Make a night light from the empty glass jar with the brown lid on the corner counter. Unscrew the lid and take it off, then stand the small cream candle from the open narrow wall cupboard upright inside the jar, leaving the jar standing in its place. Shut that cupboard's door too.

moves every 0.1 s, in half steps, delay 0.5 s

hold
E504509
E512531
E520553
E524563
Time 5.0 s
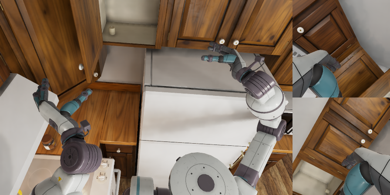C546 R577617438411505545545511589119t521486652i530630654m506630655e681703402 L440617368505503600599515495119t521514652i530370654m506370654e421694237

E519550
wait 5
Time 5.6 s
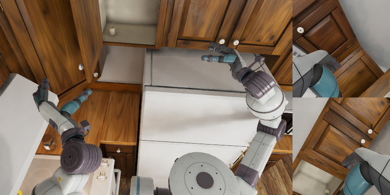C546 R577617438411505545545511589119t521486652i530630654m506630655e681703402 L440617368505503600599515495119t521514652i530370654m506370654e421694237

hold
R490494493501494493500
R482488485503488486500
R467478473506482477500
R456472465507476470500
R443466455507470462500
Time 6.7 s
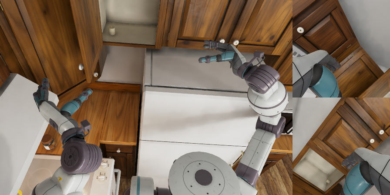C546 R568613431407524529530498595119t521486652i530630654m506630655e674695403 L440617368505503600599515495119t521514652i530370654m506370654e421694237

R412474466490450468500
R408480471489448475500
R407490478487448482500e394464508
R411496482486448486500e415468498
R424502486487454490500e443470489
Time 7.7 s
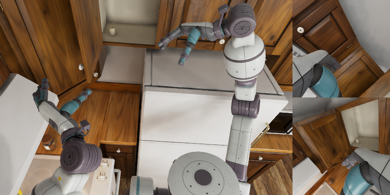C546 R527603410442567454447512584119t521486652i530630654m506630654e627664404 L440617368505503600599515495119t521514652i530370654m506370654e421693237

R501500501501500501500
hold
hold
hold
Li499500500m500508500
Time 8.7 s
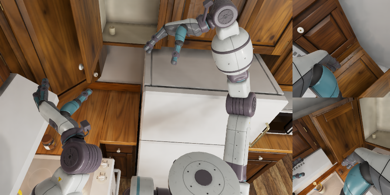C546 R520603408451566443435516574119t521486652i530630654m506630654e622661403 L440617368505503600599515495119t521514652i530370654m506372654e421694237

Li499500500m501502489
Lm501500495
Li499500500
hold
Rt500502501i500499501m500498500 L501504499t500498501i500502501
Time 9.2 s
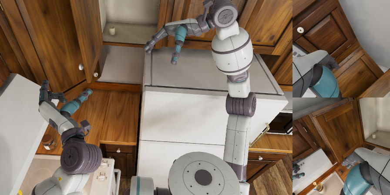C546 R520603408451566443435516574119t521486652i530630654m506630654e622661403 L440617368505503600599515495085t522514652i523371653m508446598e421694237

R503500500500508503500t500505501i500495501m500495500e525498494 L499520490501502504500t500495501i500505501e468538516
R507500499501516507500t500508501i500492501m500492500 L497538480504506507500t500492502i500508502e439576533
R511500497504522510500t500507501i500492500m500495500 L496556476504508510500t500490501i500509501e435604531
R510502499506524511500t500506500m500495500 L493564473506510511500t500489500i500510500e452612520
R514502500504526513500t500501500i500502498m500499500 L493570476503512511500i500510500e465616510
R521500496506530514500t500511501i500502500m500495500 L494572480500514508500i500510500
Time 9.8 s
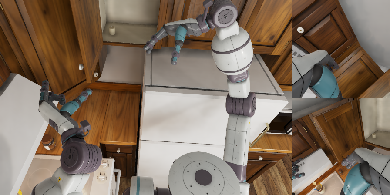C546 R520603408451566443435516575119t521488652i530628654m506629654e623661403 L440617368505503600599515495084t522513652i522372653m509446593e419696238

R523504494509532514500t500501500i500499500m500498500 L493578487496514507500t499498498i499510500
R524504493510534516500t500504500i500497500 L490580490494516506500t499494500i499510500
R527508490511540514500t500496499i500502499m500499500 L483588500492518506500t500491500i500505500
R534512486513544515500i500501499e585496457 L480600511487520504500t500489500i500505500
R544516481518548515500 L480608526484522504500t501500500i500501500
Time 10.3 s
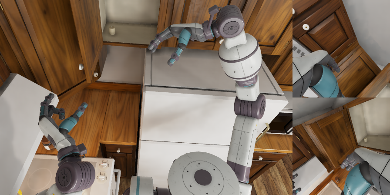C546 R522603408434562457451507587103t522497653i530620655m506622654e638663401 L439633362514499599596525487061t522498654i522388655m509446593e406726244

R555522479524550515500 L480612540483524503500t500491500i501512499m500500498
R566528478528550517500 L483610557482524504500t500499500i500501500m499500500
R573538488531548520500 L486608571480522506500t500495500
R582544505531544525500 L489604579479518507500m500500501e500520506
R592550521531540531500 L492600588479516507500e490498516
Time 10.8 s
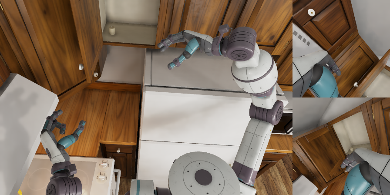C546 R529605408417555490484493598100t522499653i530619654m506619654e658663393 L436656363530506595591528470045t521488653i521399655m509446593e409755243

R601552524535530527500 L496598592476512507500e480480520
R609552512544518515500 L502594595475508509500e472462523
R613546499547508504500 L509586596475504511500e461450537
R617544498542502497500 L516582598475502511500
R609534501532496493500e603616419 L523572602475498511500
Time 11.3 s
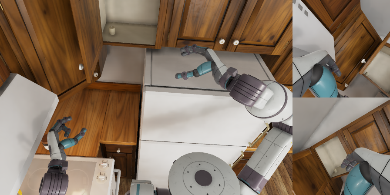C546 R547612407414533539529469591100t522498653i530619654m506618654e682669379 L433685378548521585581526448040t522484653i521401655m508446593e411766243

R596528505521494493500e587600412 L529564610477492511500
R574516502513492493500 L537552616480488511500
R554510503506492494500 L546540619482484510500e431434663
R531504503 L553520617484482507500
L560504613490480504500
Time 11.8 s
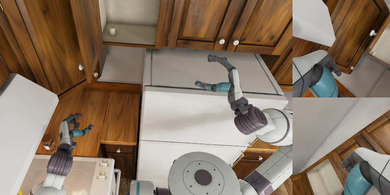C546 R578624409417507556541440569100t522498653i530619654m506618654e709697365 L436710405550544574575519437040t522484653i521401655m508446593e401753254

L568490604496482501500
L577472596501482499500
L582458587506482494500
R503500500 L588448582508484491500
R503500500 L589442577511486489500
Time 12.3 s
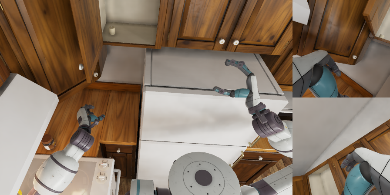C546 R590627409415507552536434566100t522498653i530619654m506618654e719709352 L446719431540558572580516443040t522484653i521401655m508446593e386737294

L588436576514488486500
L584428572517488483500
L580420565518492482500e556466628
L574410556518494482500e557462610
L565400545517496480500e556458592
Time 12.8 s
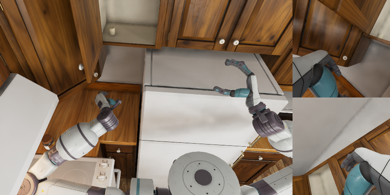C546 R590627409415507552536435567100t522498653i530619654m506618654e719709352 L466710454532554578588513454040t522484653i521401655m508446593e388729341

L562394539515498482500
L560396539513500484500
L561398544511502486500e563458573
L564400549510502487500e567454569
L565404556510500490500e577452570
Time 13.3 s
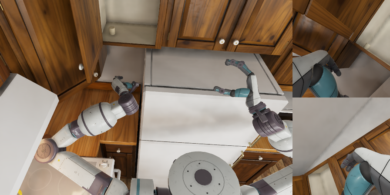C546 R590627409415507552536435567100t522498653i530619654m506618654e719709352 L486690471533538586592505462040t522484653i521401655m508446593e402720373

L567408566507496493500e585444567
L560418579503492497500e592440563
L547422592496488501500e599438559
L520436605489480506500e598428543
L488452612483472509500e596428533
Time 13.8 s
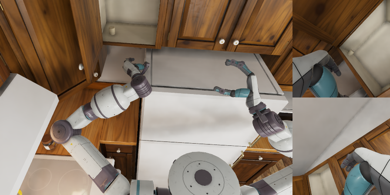C546 R590627409415507552536435567100t522498653i530619654m506618654e719709352 L502663483538525589592496461040t522484653i521401655m508446593e420708393

L452466608480468511500e586436524
L420490592476466513500e568454517
L396496574477466511500e548464508
L380508556479466507500e533478504
L379514543483470503500e518490504
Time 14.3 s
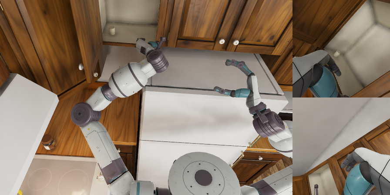C546 R590627409415507552536435567100t522498653i530619654m506618654e719709352 L512641509525532591597496475040t522484653i521401655m508446593e445690406

L388512530486474500500e510490499
L404518520489480500500
L429510512494484500500
L453508507496490501500
L479506504
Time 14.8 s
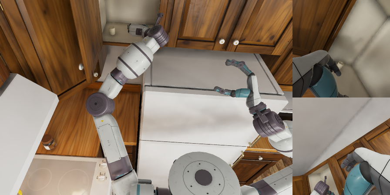C546 R590627409415507552536435567100t522498653i530619654m506618654e719709352 L489642526500550587600500500040t522484653i521401655m508446593e457682408

L493500501500498500500
hold
hold
L492504517501498501500
L483508534503496500500
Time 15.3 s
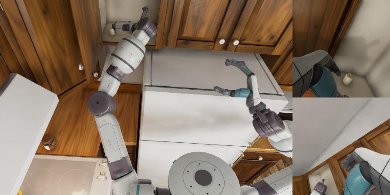C546 R590627409415507552536435567100t522498653i530619654m506618654e719709352 L470645530489557582599500514040t522484653i521401655m508446593e458682409

L478512548504492501500
L475510551507490501500
L471514547507488501500
L468514541507486501500
L465514536506486503500
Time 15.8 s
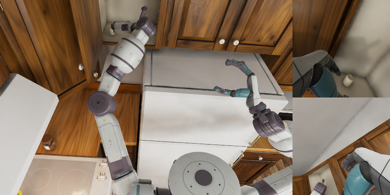C546 R590627409415507552536435567100t522498653i530619654m506618654e719709352 L469645532488556582599500515040t522484653i521401655m508446593e460682410

L465516530504486501500
L472524526504488501500
L480528523504488501500
L487532518501490501500e514508508
Re500502503 L492530511e506508508
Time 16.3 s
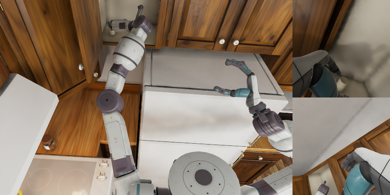C546 R590627409415507552536435567100t522498653i530619654m506618654e719709352 L461648544480552583597500524040t522484653i521401655m508446593e471683415

L492530509500494500500e501516504
L494508506503496500500
L496526501
hold
hold
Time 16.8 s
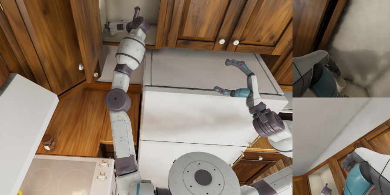C546 R590627410415507552536435567100t522498653i530619654m506618654e719710354 L455655549471550581594500533040t522484653i521401655m508446593e477686418

hold
hold
hold
hold
L501498499
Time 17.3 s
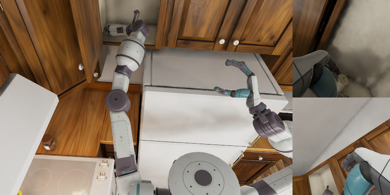C546 R590627409415507552536435567100t522498653i530619654m506618654e719709352 L454657550469550581594500535040t522484653i521401655m508446593e477687418

hold
hold
hold
hold
L499500499t500496500i500504500
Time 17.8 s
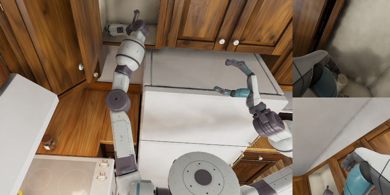C546 R590627409415507552536435567100t522498653i530619654m506618654e719709352 L454658550469550581594500535040t522484653i521401655m508446593e477687418

Lt500493500i501507500
Lt500490500i501510500
Lt500489500i501510500
Lt500490500i501511500
Lt500490500i501510500
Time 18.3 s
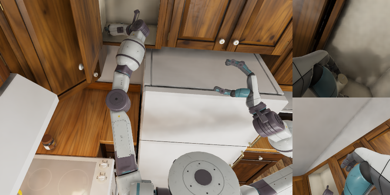C546 R590627409415507552536435567100t522498653i530619654m506618654e719709352 L454658550469550581594500535039t522483653i521401655m508446593e477687418

Lt500497500i500505500
Lt500496499i500505499m500500499
Lt501490497i502512497m500501496
Lt502483495i503517495
Lm500500496
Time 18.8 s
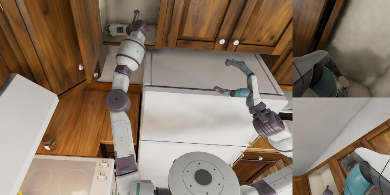C546 R590627409415507552536435567100t522498653i530619654m506618654e719709352 L454658550469550581594500535019t521469654i523415655m509446593e476687418

Lt501481495i502518495m500500496
Lm500500496
Lm500500496
Lt502482496m500500496
hold
Lm500500496
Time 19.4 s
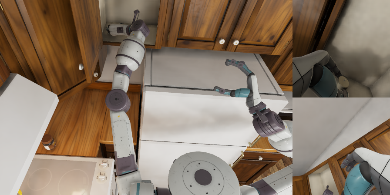C546 R590627409415507552536435567100t522498653i530619654m506618654e719709353 L454658550469550581594500535017t522469653i523417655m509446588e476687418

L500502503
hold
Lm500498498
hold
hold
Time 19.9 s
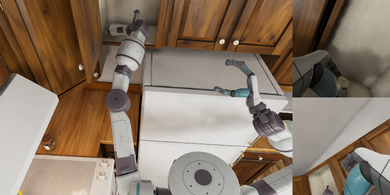C546 R590627409415507552536435567100t522498653i530619654m506618654e719709352 L454658550469550581594500535017t521469653i523417655m509446582e476687418

L508486497
L517472491500502500500
L531462477500510500500
L538468462497518500500
L545474452499524501500
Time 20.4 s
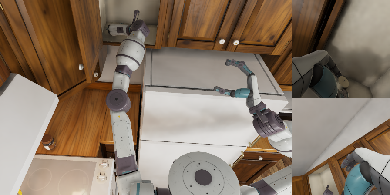C546 R590627409415507552536435567100t522498653i530619654m506618654e719709352 L454658550469550581594500535018t521469653i523417655m509444578e477687418

R494498497501500499500 L555478447499526501500e424500472
L578488447500530506500e428500471
L600494444501532507500
R506504503 L611502441501532510500
L613502437501532510500
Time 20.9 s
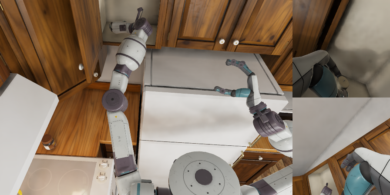C546 R590627409415507552536435567100t522498653i530619654m506618654e719709352 L464650543480550584597501523018t521469653i523417655m509444578e468685415

L607502432501532507500e463504483
L600504427500532506500e465504482
L594506422500534506500e466506483
L594506416500536506500e467508485
L592510413499538504500e465508482
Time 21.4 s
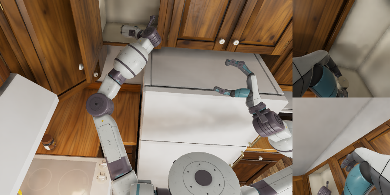C546 R590627409415507552535434566100t522498653i530619654m506618654e719709352 L488649529497548588600508499018t521469653i523417655m509444578e453687409

L587516412499540501500e466516486
R500500500 L583518411496542499500e463522486
L579520409496544496500e465524487
L577522411496546496500e466522486
L577524411493546496500e469524489
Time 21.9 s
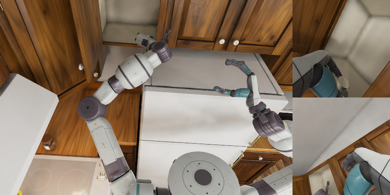C546 R590627409415507552535434566100t522498653i530619654m506618654e719709352 L513651509520547586595514471018t521469653i523417655m509444578e445689405

L580520408491546494500e479520493
L582522409490544493500e489520500
L582520412489540494500e497516506
L576522420487536496500e504514510
L561528439490528496500e503514508
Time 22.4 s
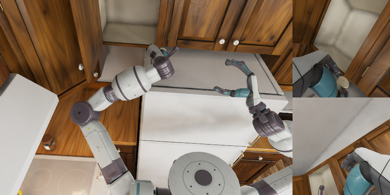C546 R590627409415507552535434566100t522498653i530619654m506618654e719709352 L535656486550548572578511438018t521469653i523417655m509444578e437694402

L541534459493520496500e496518504
L520542480494512497500
L504536493
L500528500
hold
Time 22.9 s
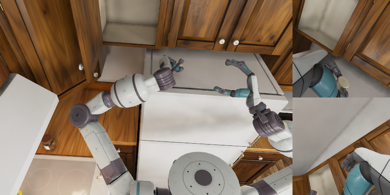C546 R590627409415507552535434566100t522498653i530619654m506618654e719709352 L555661464572550549555503417018t521469653i523417655m509444578e436697403

hold
hold
hold
L497504500
L497510500
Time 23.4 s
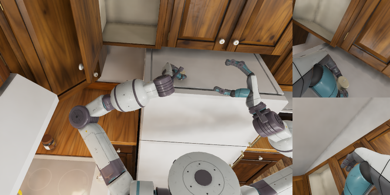C546 R590627409415507552535434566100t522498653i530619654m506618654e719709352 L558669461575550544551500414018t521469653i523417655m509444578e434702403

L499512501
L500512500
L500500500
L501498501
hold
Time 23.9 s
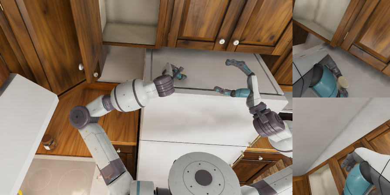C546 R590627409415507552535434566100t522498653i530619654m506618654e719709352 L558670461575550544551500414018t521469653i523417655m509444578e434702403

hold
hold
hold
Lt501489498i501511498
Lt500498500i500502500
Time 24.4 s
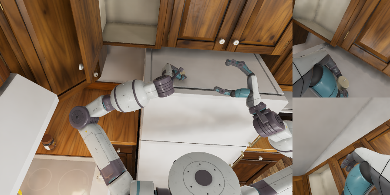C546 R590627409415507552535434566100t522498653i530619654m506618654e719709352 L558670461575550544551500414018t522469653i523417655m509444578e434703403

Lt500501500i500499500
hold
Lt500501500
Li500499500
Lt500504500i499496500
Lt500508500i499491500m500501506
Lt500509500i499490500m500501507
Lt500506500m500500507
Lm500500507
Lm500500507
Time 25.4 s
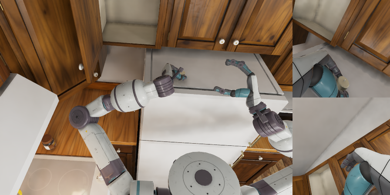C546 R590627409415507552535434566100t522498653i530619654m506618654e719709352 L558670461575550544551500414025t522473653i522413655m509444578e434703403

Lm500501505
Lm500500503
L499494499
L491476494m500500501
L479456490501502499500
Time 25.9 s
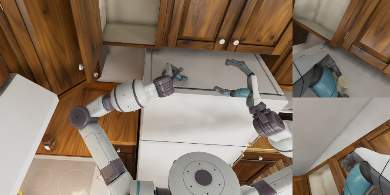C546 R590627409415507552535434566100t522498653i530619654m506618654e719709352 L558670461575550544551500414036t521481653i521404655m509445591e434703403

L460444489504504496500
L438456495510510490500e448524465
L410490506523518477500e402584440
L386520519531524466500e374634414
L370518532541524459500e379642397
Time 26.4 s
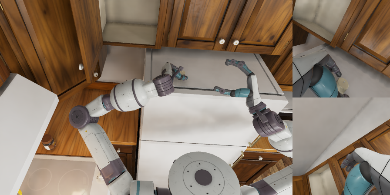C546 R590627409415507552535434566100t522498653i530619654m506618654e719709352 L556665460575550544550500414036t522481653i521404655m509446593e433701403

L367500535545520457500
L373496537546516462500
L381502537545512469500
L396518534538506476500e456562420
L405536527528500480500e466548429
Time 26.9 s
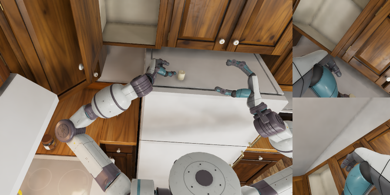C546 R589627409415507552535434566100t522498653i530619654m506618654e719709352 L530661464590519539537513408036t522481653i521404655m509446593e411722386

L415544520518496484500
L427548512511496489500
L436544505507494490500
L443544500504494490500
L446544497501494490500
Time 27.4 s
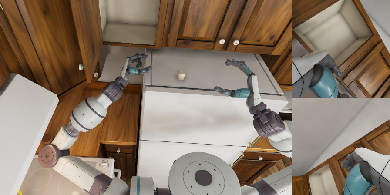C546 R590627409415507552535434566100t522498653i530619654m506618654e719709352 L503663472593488535537534414036t522481653i521404655m509446593e396741364

L446542495501494493500
L446542492500492494500
L446542492499492493500
L449540489497492494500e493532453
L452540486499492496500e493526451
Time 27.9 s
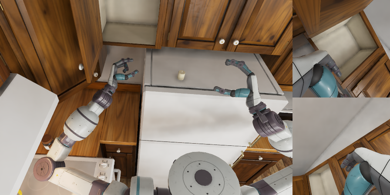C546 R590627409415507552535434566100t522498653i530619654m506618654e719709352 L488672472590479539544535417036t521481653i521404655m509446593e393753353

L453538485497490497500e494526452
L452540486497490497500e498536456
L450542485497490497500e503544458
L450544482496490499500e505552455
L448546479493488499500e511556455
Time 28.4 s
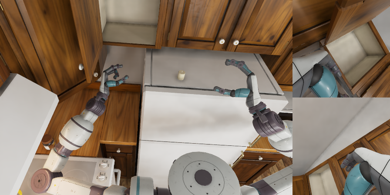C546 R590627409415507552535434566100t522498653i530619654m506618654e719709352 L474682470586476546551532420036t522481653i521404655m509446593e391762341

L446546478492486497500e514562455
L438554469489482497500e521574448
L426570464484480496500e532592442
L418578458479476496500e535588431
L415584455472472497500e529564425
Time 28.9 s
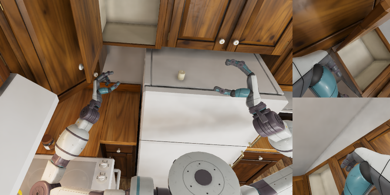C546 R590627409415507552535434566100t522498653i530619654m506618654e719709352 L461692466581477555559528424036t521481653i521404655m509446593e391773329

L418584452466470497500e521540422
L419586454462470496500
L421586455460468497500
L422588457459464499500
L425590457460462500500e511508452
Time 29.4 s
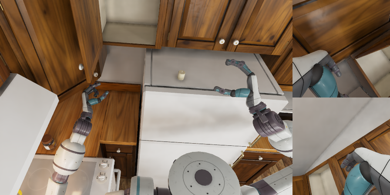C546 R590627409415507552535434566100t522498653i530619654m506618654e719709352 L442710457568485572574515434036t522481653i521404655m509446593e398792313

L426590458462462502500e508502458
L426592458467462502500e514510460
L428592456475462503500e521520462
L429596455479462504500e528530457
L428596454484464504500e538538456
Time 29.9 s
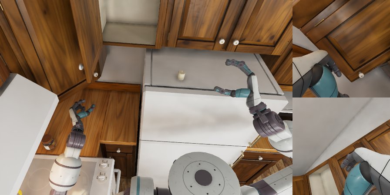C546 R590627409415507552535434566100t522498653i530619654m506618654e719709352 L421733446543510589590494457036t521481653i521404655m509446593e403799297

L426596455492466506500e548546455
L426598455494470506500e555550453
L425598457497472506500e559550454
L425596457497476506500e561548456
L423598458497480506500e558542459
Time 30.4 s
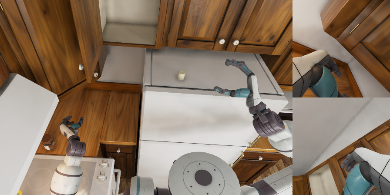C546 R590627409415507552535434566100t522498653i530619654m506618654e719709352 L400758435513530594599491489036t522481653i521404655m509446593e410805286

L421598461497484506500e552534462
L418596464496486504500e544524467
L418594464494490503500e532514470
L416594465493494501500e521504470
L418602458492498500500e515498470
